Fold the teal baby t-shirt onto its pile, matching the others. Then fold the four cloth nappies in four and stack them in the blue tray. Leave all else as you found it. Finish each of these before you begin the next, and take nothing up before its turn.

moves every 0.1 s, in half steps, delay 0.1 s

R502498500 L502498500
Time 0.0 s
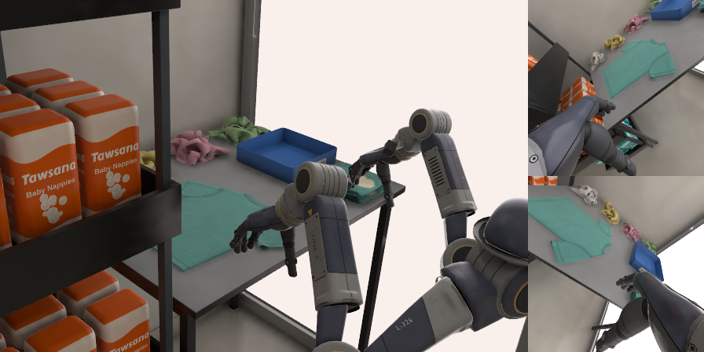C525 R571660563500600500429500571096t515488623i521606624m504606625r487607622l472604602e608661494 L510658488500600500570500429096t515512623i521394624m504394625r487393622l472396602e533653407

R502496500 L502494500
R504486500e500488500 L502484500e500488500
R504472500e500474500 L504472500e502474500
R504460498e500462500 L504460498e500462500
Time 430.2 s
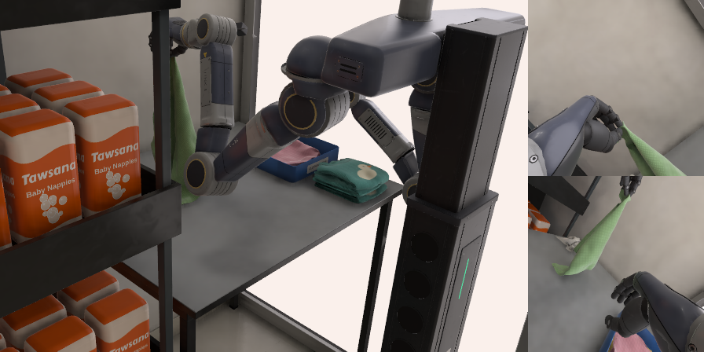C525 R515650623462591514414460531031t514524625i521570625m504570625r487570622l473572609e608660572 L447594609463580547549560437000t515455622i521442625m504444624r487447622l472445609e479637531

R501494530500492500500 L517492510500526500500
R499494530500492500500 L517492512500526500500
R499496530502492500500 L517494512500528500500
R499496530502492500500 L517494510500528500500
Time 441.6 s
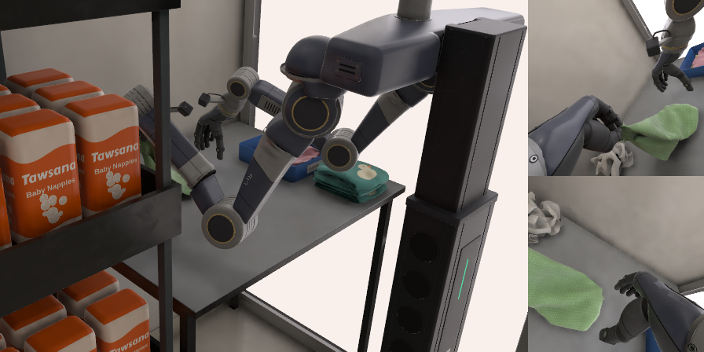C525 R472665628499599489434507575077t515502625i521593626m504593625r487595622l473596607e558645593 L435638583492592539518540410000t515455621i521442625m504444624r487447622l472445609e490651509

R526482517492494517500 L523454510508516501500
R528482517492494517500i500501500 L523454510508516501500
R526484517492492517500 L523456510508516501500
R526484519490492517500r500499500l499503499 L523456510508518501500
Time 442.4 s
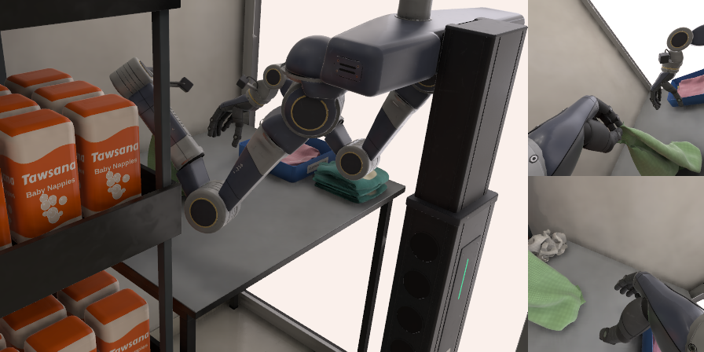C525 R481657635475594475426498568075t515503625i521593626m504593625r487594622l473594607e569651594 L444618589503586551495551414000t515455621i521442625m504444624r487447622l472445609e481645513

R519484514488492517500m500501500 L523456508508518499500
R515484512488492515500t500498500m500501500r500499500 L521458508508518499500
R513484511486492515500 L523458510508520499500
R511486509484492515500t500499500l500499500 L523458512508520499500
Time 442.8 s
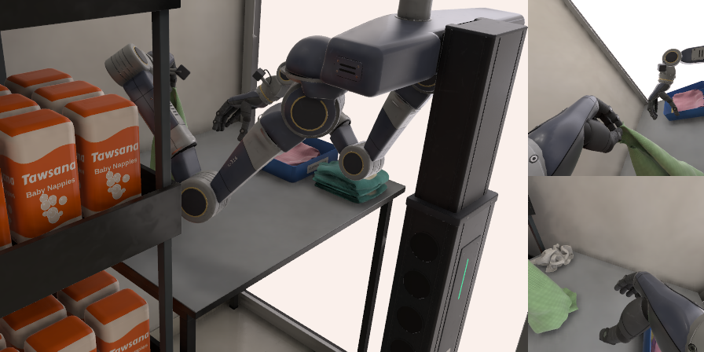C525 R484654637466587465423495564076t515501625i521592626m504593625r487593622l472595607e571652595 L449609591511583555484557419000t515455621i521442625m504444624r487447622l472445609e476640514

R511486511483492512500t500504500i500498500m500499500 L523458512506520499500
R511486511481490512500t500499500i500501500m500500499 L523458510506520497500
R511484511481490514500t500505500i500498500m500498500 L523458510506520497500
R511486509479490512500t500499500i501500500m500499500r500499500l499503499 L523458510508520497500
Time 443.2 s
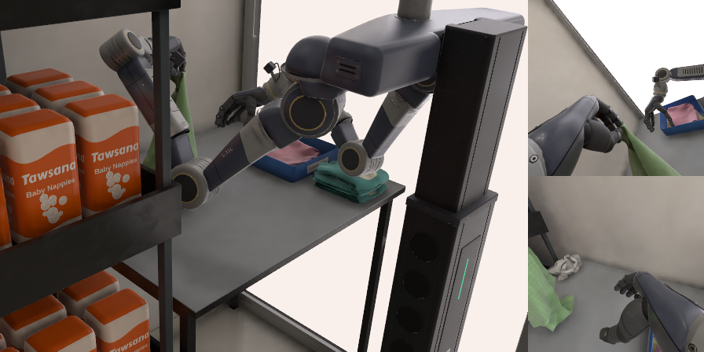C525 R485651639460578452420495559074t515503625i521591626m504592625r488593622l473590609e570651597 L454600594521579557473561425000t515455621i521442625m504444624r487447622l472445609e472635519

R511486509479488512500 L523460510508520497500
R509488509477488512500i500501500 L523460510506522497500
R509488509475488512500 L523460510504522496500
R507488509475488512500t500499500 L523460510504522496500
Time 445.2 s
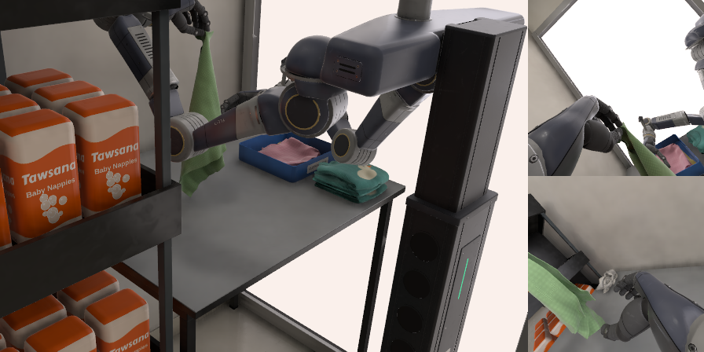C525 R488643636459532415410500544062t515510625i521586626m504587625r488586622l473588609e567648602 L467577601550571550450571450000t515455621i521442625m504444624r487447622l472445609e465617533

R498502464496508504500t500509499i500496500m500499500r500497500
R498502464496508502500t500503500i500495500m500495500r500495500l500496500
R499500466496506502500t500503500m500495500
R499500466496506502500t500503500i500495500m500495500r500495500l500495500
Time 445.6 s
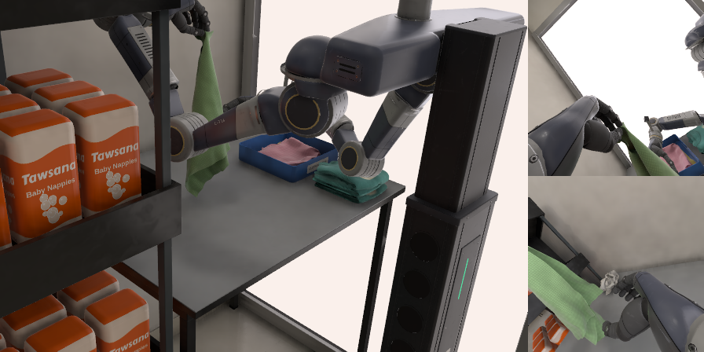C525 R487643628453529417413500549054t515514624i521582626m504584625r488582622l473583609e571653594 L467578601550571550450571450000t515455621i521442625m504444624r487447622l472445609e465617533

R499502466498508502500i500495500m500495500l500497500
R499502468498508502500t500501500i500499500m500499500
R500500480498504502500t500508499i500495500m500497500
Rt500503500i500497500m500499500
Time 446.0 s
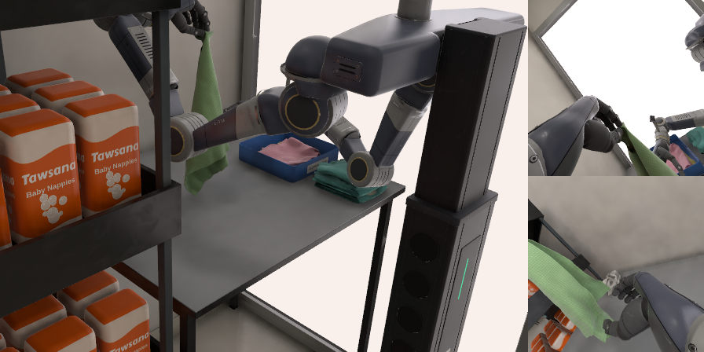C525 R486644621448527419416500554046t515516624i521577626m504578625r488577622l473579609e576656588 L467578601550571550450571450000t515455621i521442625m504444624r487447622l472445609e465617533

R502500498t501511498i500493499m500496499
Rt500497500i500502500m500499500
Ri500503500
hold
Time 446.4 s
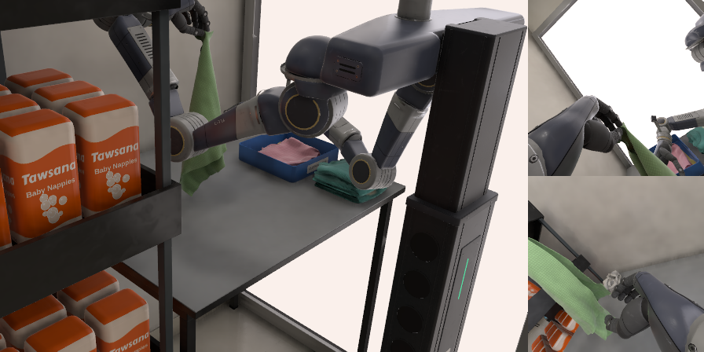C525 R486644620448526419416500554035t516524623i521572625m504575625r488577622l473579609e577656587 L466578601550571550450571450000t515455621i521442625m504444624r487447622l472445609e465617533

hold
hold
hold
hold
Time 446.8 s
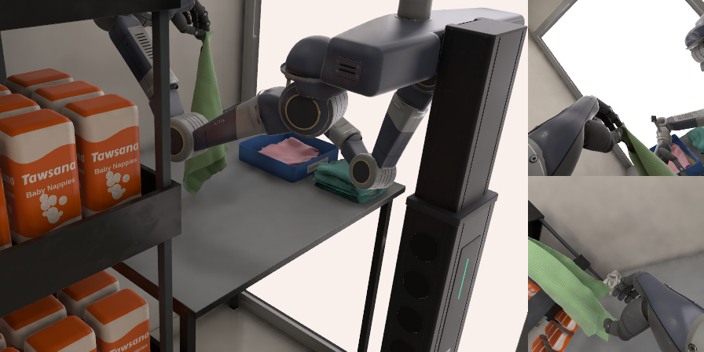C525 R486644620448526419416500554043t515518624i521576625m504576625r488577622l473579609e577656587 L467578601550571550450571450000t515455621i521442625m504444624r487447622l472445609e465617533

hold
hold
hold
hold
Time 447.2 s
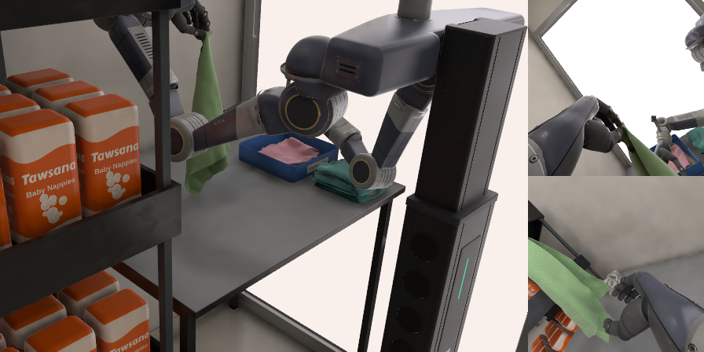C525 R486644620448526419416500554044t515518624i521576625m504576625r488577622l473579609e577656587 L467578601550571550450571450000t515455621i521442625m504444624r487447622l472445609e465617533

hold
hold
hold
hold
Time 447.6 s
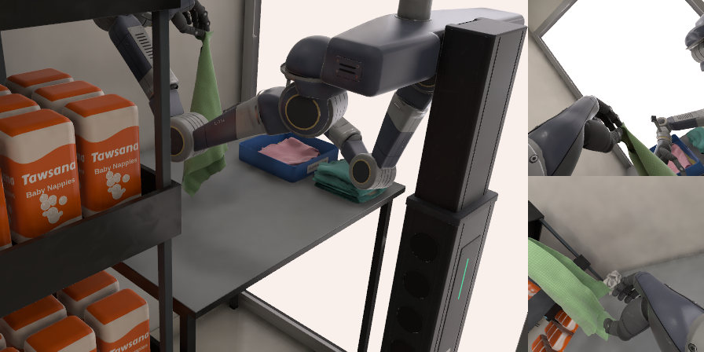C525 R486644620448526419416500554044t515518624i521576625m504576625r488577622l473579609e577656587 L467578601550571550450571450000t515455621i521442625m504444624r487447622l472445609e465617533

hold
hold
hold
hold
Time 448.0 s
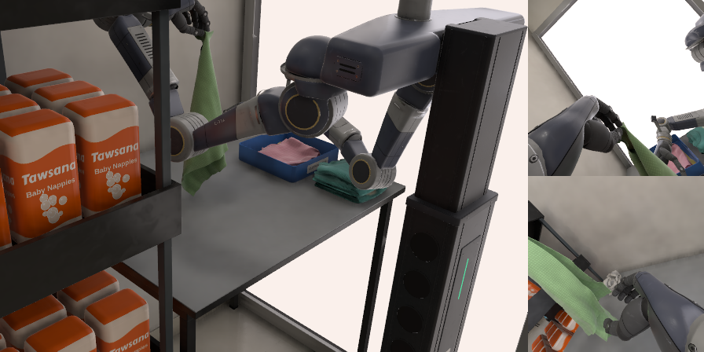C525 R486644620448526419416500554044t515518624i521576625m504576625r488577622l473579609e577656587 L467578601550571550450571450000t515455621i521442625m504444624r487447622l472445609e465617533

hold
hold
hold
hold
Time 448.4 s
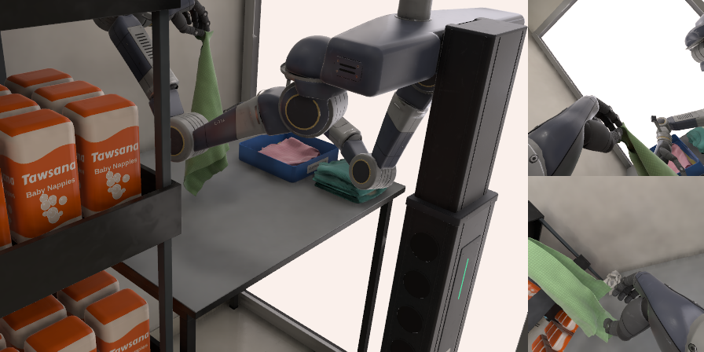C525 R486644620448526419416500554044t515518624i521576625m504576625r488577622l473579609e577656587 L467578601550571550450571450000t515455621i521442625m504444624r487447622l472445609e465617533

hold
hold
hold
hold
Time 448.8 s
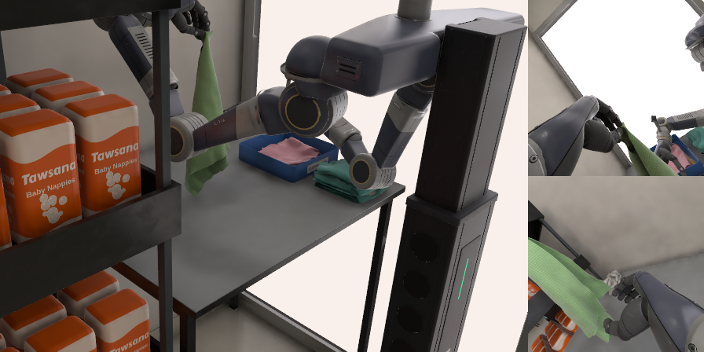C525 R486644620448526419416500554044t515518624i521576625m504576625r488577622l473579609e577656587 L467578601550571550450571450000t515455621i521442625m504444624r487447622l472445609e465617533

hold
hold
hold
hold
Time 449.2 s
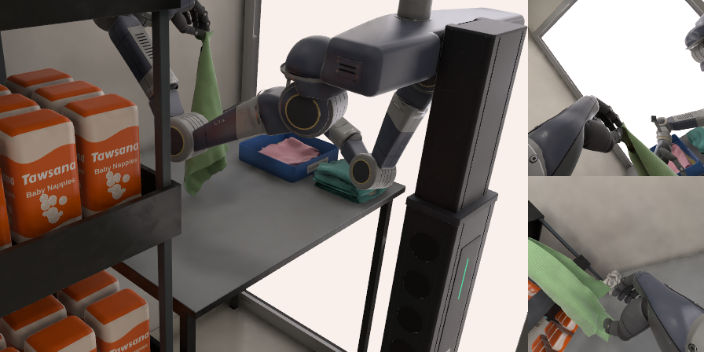C525 R486644620448526419416500554044t515518624i521576625m504576625r488577622l473579609e577656587 L467578601550571550450571450000t515455621i521442625m504444624r487447622l472445609e465617533

hold
hold
hold
hold
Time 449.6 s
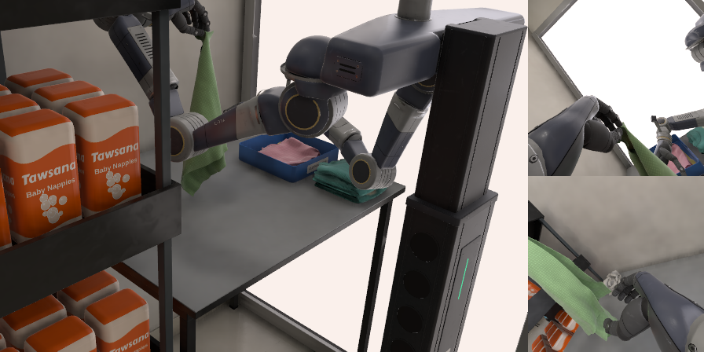C525 R486644620448526419416500554044t515518624i521576625m504576625r488577622l473579609e577656587 L467578601550571550450571450000t515455621i521442625m504444624r487447622l472445609e465617533

hold
hold
hold
hold
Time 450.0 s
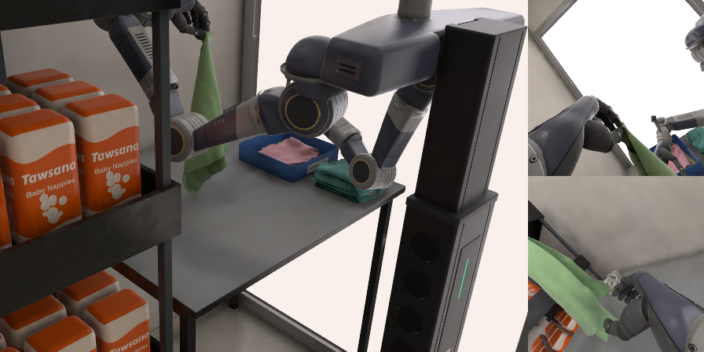C525 R486644620448526419416500554044t515518624i521576625m504576625r488577622l473579609e577656587 L467578601550571550450571450000t515455621i521442625m504444624r487447622l472445609e465617533

R493496491500502500500t500501500i500499500r500497500l500497500
R484492482500504500500t500506500i500497500m500498500r500495500l500495500
R482490478500504500500t500503500m500497500r500497500l500497500
R482490480500504502500m500499500r500497500l500497500
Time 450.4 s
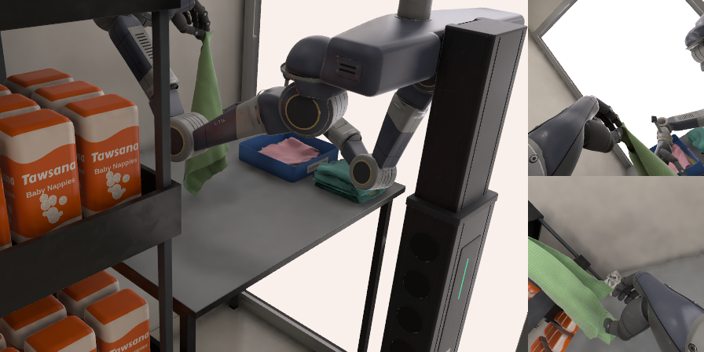C525 R484643619447526420417500555041t515519624i521575625m504576625r488574622l473576609e577656586 L467578601550571550450571450000t515455621i521442625m504444624r487447622l472445609e465617533

R484496480500504502500t501508498i500495499m500497499
R486502481500502500500t500501500i500499500m500499500l500498500
R488504479t500506500i500496500m500498500
R488502479t499498501i500499500m500498500r500499500
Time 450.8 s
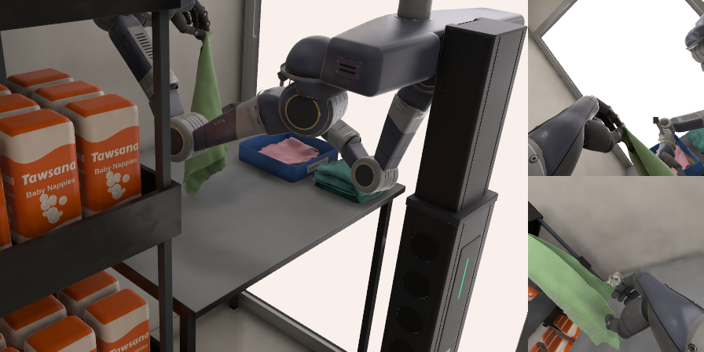C525 R480642614445526421418500557031t516525623i521571625m504572625r488572622l473573609e578657585 L467578601550571550450571450000t515455621i521442625m504444624r487447622l472445609e465617533

R486502479t500502500i500498500m500499500
R486502481t500506499i500496500m500498500
R488504481t500498500i500500501
R488504481i500501500
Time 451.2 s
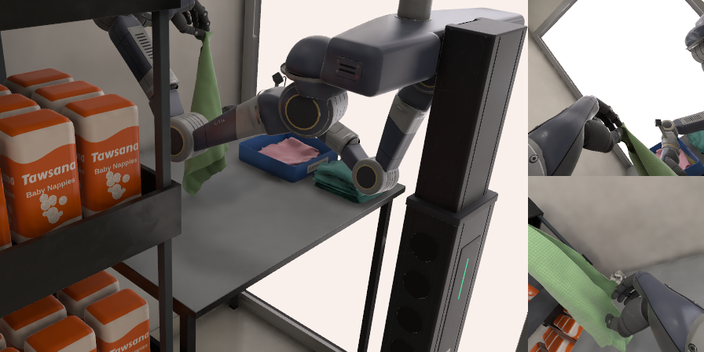C525 R477643610445526421418500557028t515527624i521569625m504571625r488571622l473573609e578657583 L466578601550571550450571450000t515455621i521442625m504444624r487447622l472445609e465617533

hold
hold
R502498498
Rt500501500i500499500r500494500l500494500
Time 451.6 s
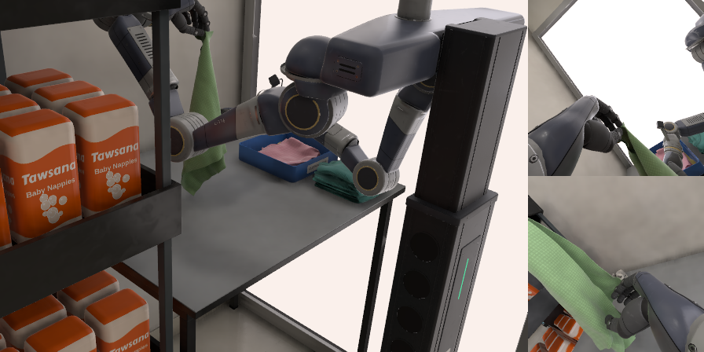C525 R475644608445526421418500557031t515524624i521570625m504570625r488571622l473573609e579657583 L466578601550571550450571450000t515455621i521442625m504444624r487447622l472445609e465617533

Rt501508499i500496499m500498500
Rt500501500i500499500m499500500r500496500
Rt501509498i500496499m500498499r500498500l500498500
Rt499498501i500500501m500499501r500503500l500502500
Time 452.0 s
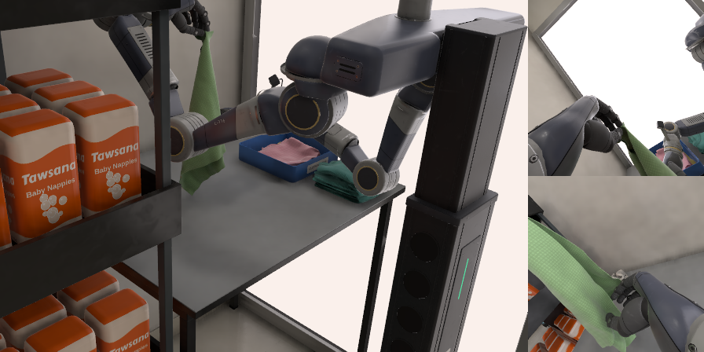C525 R475644607445526421418500557025t516528623i521567625m504569625r488565622l473567609e579657583 L466578601550571550450571450000t515455621i521442625m504444624r487447622l472445609e465617533

Rt500505499i500498500m500498500r500499500l500499500
Rt499496502i500501501m500499501r500503500l500503500
Rt500497501l500502500
R502500498t500499500i500499500r500496500l500496500
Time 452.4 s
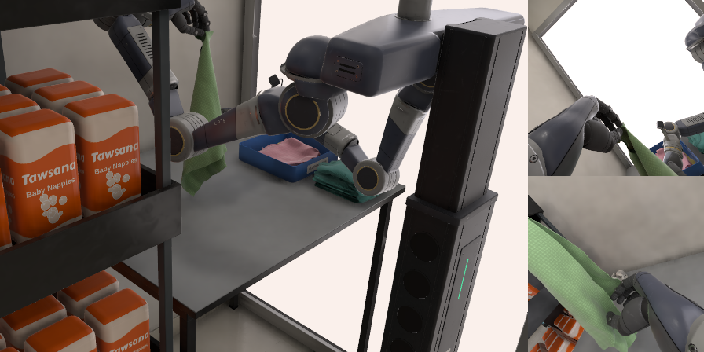C525 R475644607445526421418500557022t515530623i521566625m504567625r488566622l472568609e579657583 L466578601550571550450571450000t515455621i521442625m504444624r487447622l472445609e465617533

R502500496t501509498i500494499m500497499r500493500l500494500
Rt500501500i500499500m500499500r500494500
Rt500506499i500497499m500498499
R504498498t499499501i500499500m500497500r500501500l500501500
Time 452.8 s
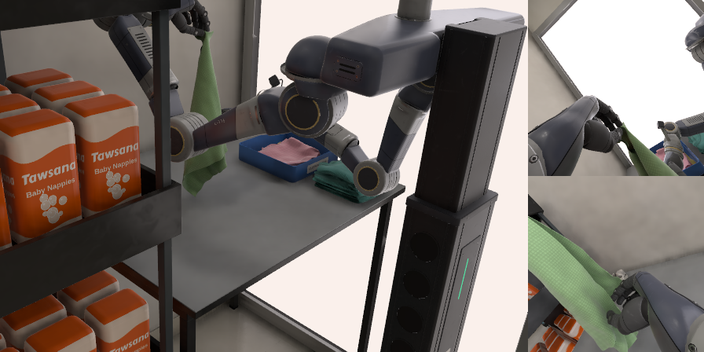C525 R475644607445526421418500557017t516532623i521563625m504565625r488561622l472564609e579657583 L466578601550571550450571450000t515455621i521442625m504444624r487447622l472445609e465617533

Rt500504499i500497499m500499499r500499500l500498500
Rt501511497i500494499m500497499r500498500
Rt500501500i500501500m500500501
R502500498t500504499i500499500m500499500l500499500
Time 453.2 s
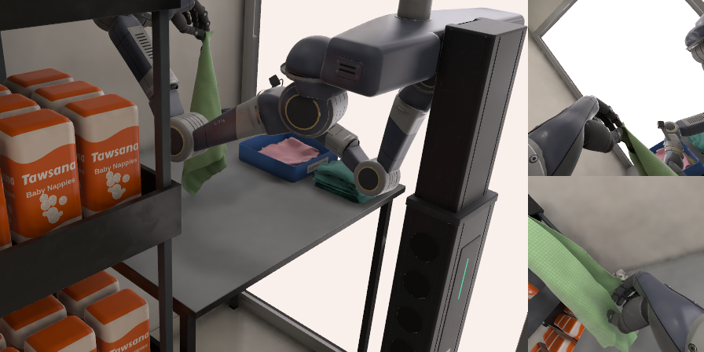C525 R475644607445526421418500557011t516536623i521560624m504563624r488560622l472562609e579657583 L466578601550571550450571450000t515455621i521442625m504444624r487447622l472445609e465617533

Rt499495502i500500501m500497501r500501500
R502498496t500502500i500498500m500499500r500499500l500499500
R502498498t500497502i500500501m500498501r500501500l500501500
Rt500503499i500498499m500499499r500496500l500497500
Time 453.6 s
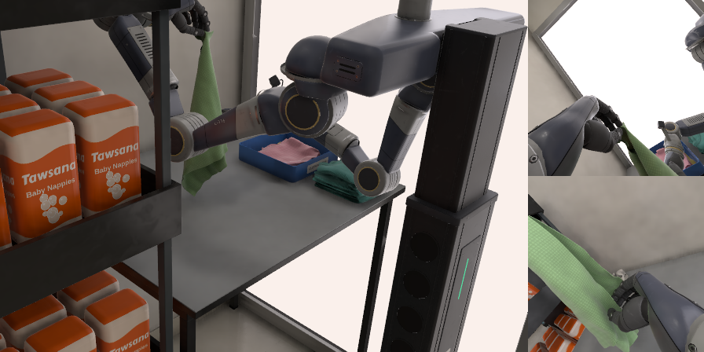C525 R475644607445526421418500557009t515536623i521559625m504561625r488560622l472561609e579657582 L466578601550571550450571450000t515455621i521442625m504444624r487447622l472445609e465617533

Rt501511496i500494498m500496498
Rt500500501i500497501m500496500r500498500l500498500
R502498498t500500501i500501500m500499500r500498500l500498500
Rt501507498i500496499m500498500
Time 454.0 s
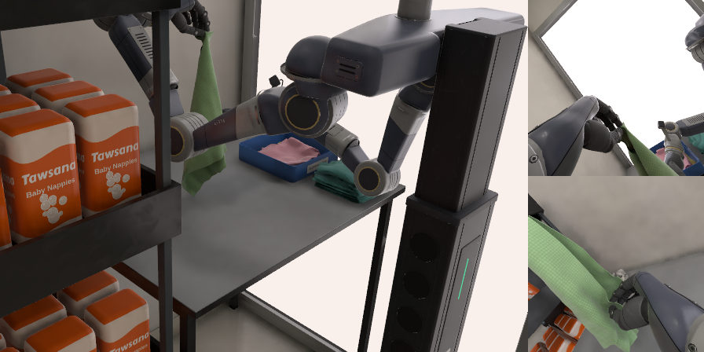C525 R475644607445526421418500557001t516541622i521557624m504558624r488556622l472559609e579657582 L466578601550571550450571450000t515455621i521442625m504444624r487447622l472445609e465617533

Rt502519492i499490496m500495498r500496500l500496500
R502500498
Rt502517493
R502500496i500490496
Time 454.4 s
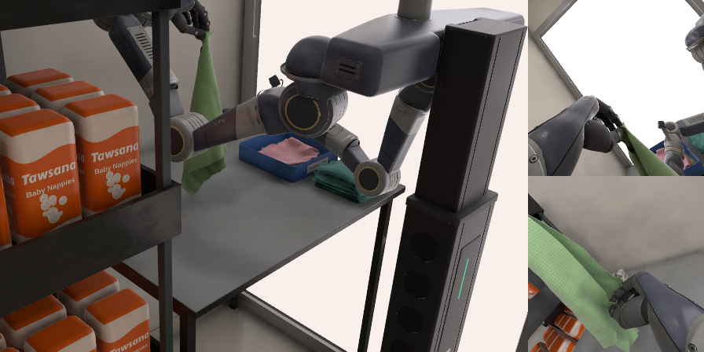C525 R475644606445526421418500557000t515542622i520556625m504555624r488553622l472555609e579657582 L466578601550571550450571450000t515455621i521442625m504444624r487447622l472445609e465617533

Rm500496499
R504498498i500489496
Rt502517492
Rr500499500l500499500
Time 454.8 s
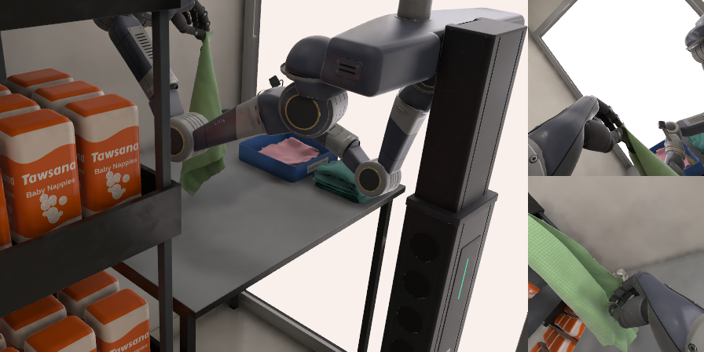C525 R475644606445526421418500557000t516543623i521557625m504555624r488552622l472555609e580658582 L466578601550571550450571450000t515455621i521442625m504444624r487447622l472445609e465617533

hold
hold
R509496511504502498500 L504498502500496500500
R518494522508504499500 L506496505500490500500
R520492524510504499500 L504498504498486500500
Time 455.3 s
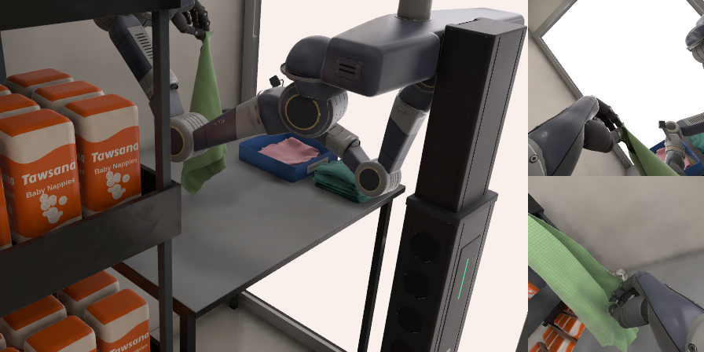C525 R476644607445527421418500558000t516543623i521557625m504555624r488552622l472554609e580658582 L466577601549571551451571449000t515455621i521442625m504444624r487447622l472445609e465617533

R520492522510504497500 L500498502498484500500
R518490524510504497500 L496498500498482500500
R516488524512504497500 L494498499498480502500
R516488524515506495500 L494498497496480502500
